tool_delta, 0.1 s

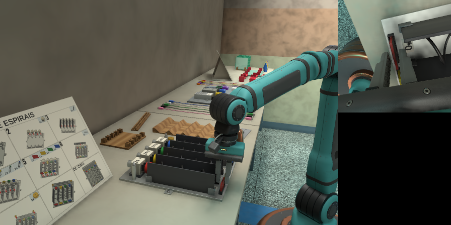R 176 450 841, 0 100 0, -94 0 33, 16. Base. Camera 1348, 1 27 96, 100 -2 0

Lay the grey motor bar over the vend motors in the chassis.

R477499449499496483500 B500500500
